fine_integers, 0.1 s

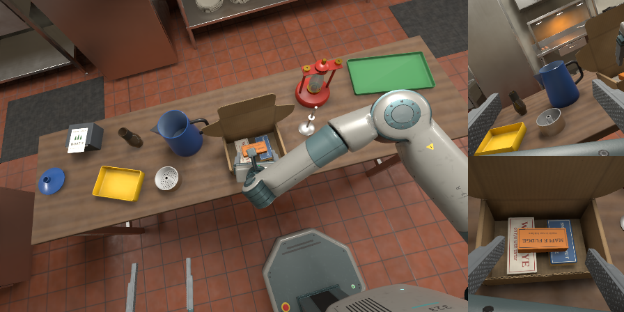R 602 142 136, 62 -16 -77, -25 -97 0, 114. L 339 492 269, 98 -18 -7, -20 -94 -26, 128. Base. Camera 347 213 911, 34 1 -94, -28 -95 -11
60175,14182,13649,28506,-3618,10387,11389,33924,49240,26853,-22018,5065,-21024,12800,0,0,0

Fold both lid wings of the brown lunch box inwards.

60177,14179,13650,28506,-3619,10387,11389,33917,49263,26842,-22002,5074,-21026,12800,-2,4,0
